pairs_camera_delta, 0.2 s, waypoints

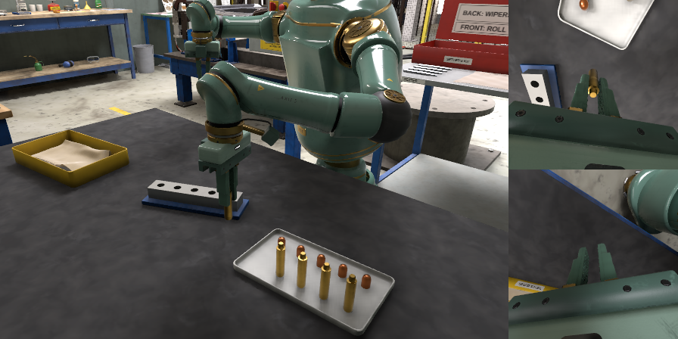R -170 -309 1306, -1 90 43, 100 1 -2, 16. L -51 52 741, 1 91 42, -46 38 -80, 15. Base. Camera 486, 0 -90 -44

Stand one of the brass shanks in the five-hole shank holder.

R: position x=+0 y=+0 z=+0 rotation rx=-0.1 ry=+0.0 rz=+0.0 | L: position x=-30 y=-14 z=+30 rotation rx=+0.1 ry=-0.2 rz=+0.4 grip=-15
